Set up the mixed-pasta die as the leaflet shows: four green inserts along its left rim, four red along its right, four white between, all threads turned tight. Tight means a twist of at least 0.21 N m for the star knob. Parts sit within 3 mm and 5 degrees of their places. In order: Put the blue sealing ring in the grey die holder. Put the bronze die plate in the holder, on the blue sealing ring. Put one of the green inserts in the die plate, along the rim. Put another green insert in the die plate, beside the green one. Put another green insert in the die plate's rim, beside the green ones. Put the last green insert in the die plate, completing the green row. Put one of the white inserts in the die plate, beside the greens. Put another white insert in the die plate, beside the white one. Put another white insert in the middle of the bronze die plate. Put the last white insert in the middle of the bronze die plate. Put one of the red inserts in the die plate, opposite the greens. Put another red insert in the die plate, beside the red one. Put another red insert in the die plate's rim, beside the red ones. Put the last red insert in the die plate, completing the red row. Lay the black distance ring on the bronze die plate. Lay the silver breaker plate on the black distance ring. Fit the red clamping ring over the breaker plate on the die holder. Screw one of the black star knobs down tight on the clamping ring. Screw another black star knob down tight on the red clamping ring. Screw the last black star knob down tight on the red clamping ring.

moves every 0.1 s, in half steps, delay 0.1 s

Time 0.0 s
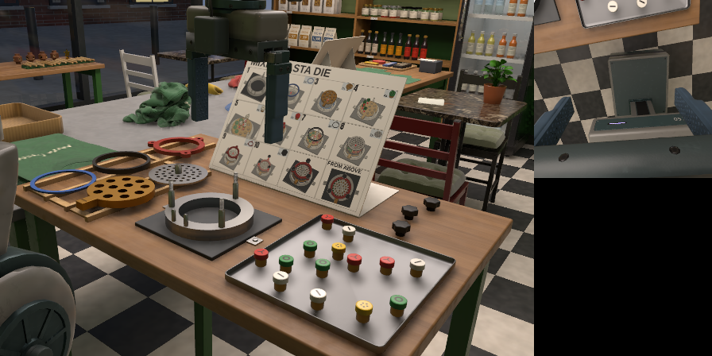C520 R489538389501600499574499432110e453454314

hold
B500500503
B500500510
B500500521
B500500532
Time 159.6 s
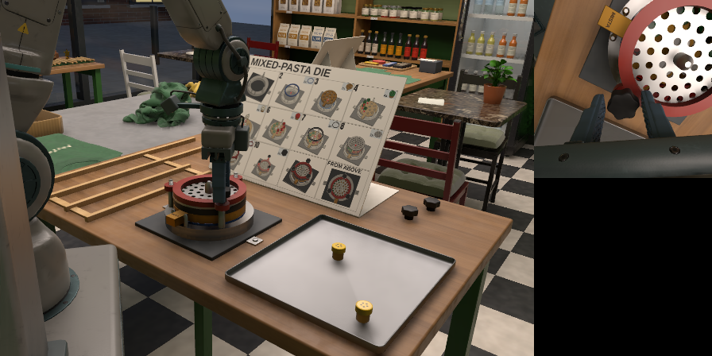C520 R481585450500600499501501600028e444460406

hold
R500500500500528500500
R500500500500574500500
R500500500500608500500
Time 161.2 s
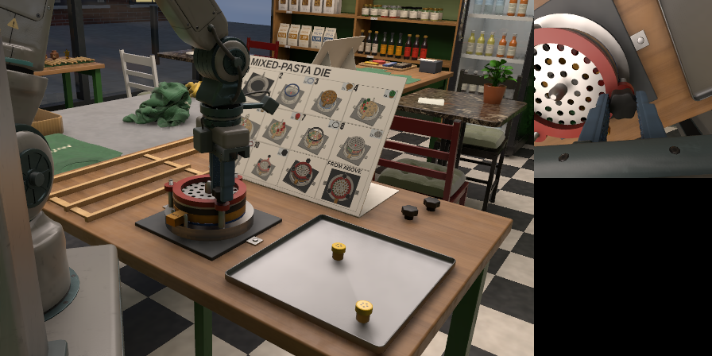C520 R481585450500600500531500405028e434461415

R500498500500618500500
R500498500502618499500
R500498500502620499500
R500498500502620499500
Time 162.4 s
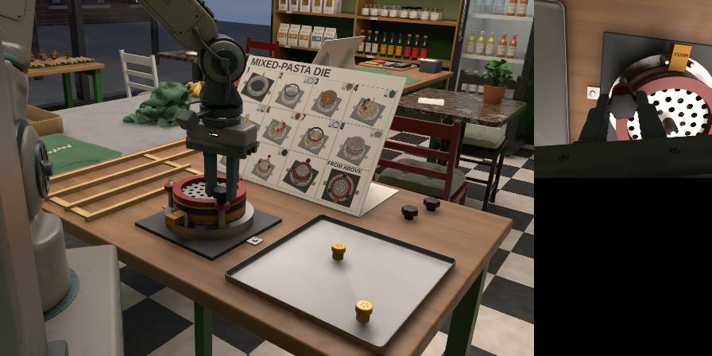C520 R480585450499600500413500549028e417469431

hold
R501498502500500500512
hold
R500498500
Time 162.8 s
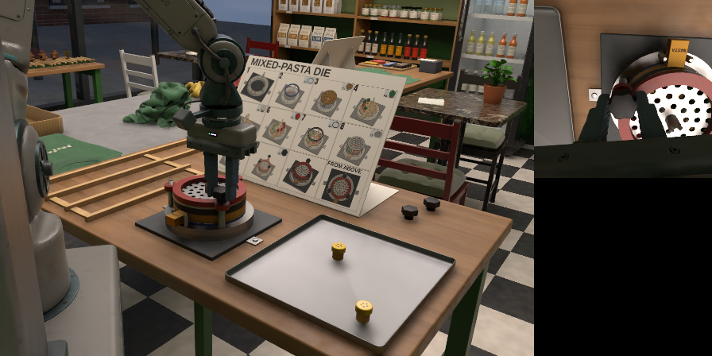C520 R480585450499600500414500551040e417469431

hold
R499500498502490499500
R500500500500450500500
R502500499499406498500
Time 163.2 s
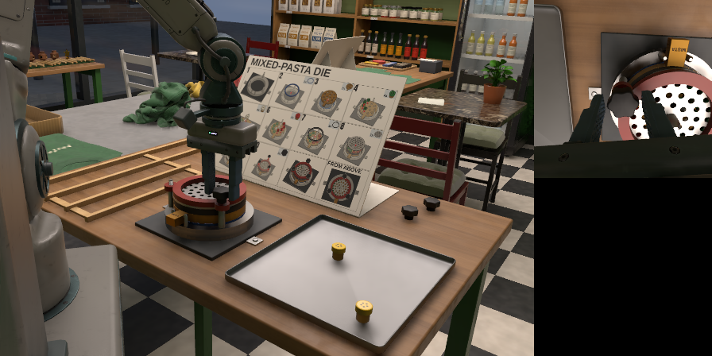C520 R480585450500600500410500544040e419468429

R502500499499384498500
R499500498498382501500
R498500501498382501500
R500500500500382500500
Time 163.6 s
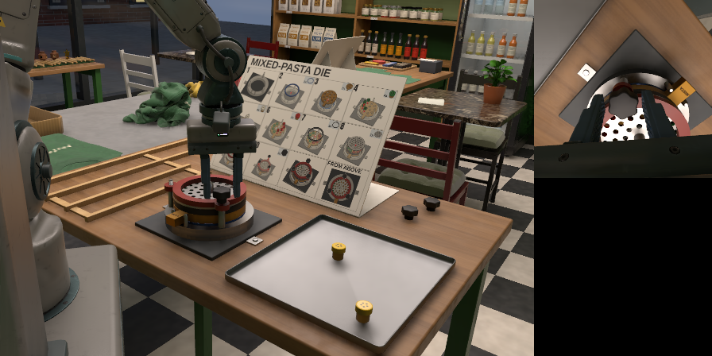C520 R480585450500600500408500461040e426464422

R500500500500382500500
R500500500500382500500
R500500500498380501500
R499500498498380501500
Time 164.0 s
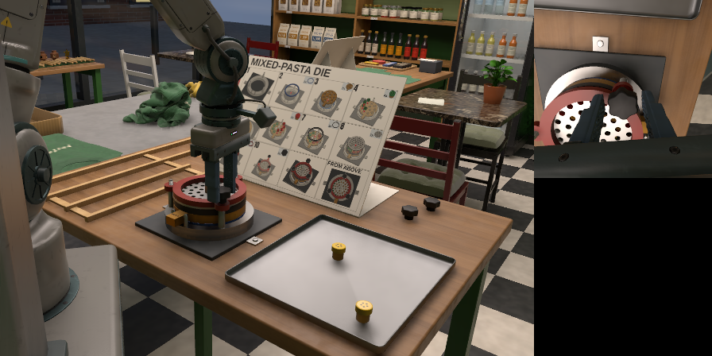C520 R480585450500600500473500404040e432462416

R500500500500382500500
R500500500500382500500
R500500500500382500500
R498500501500382500500
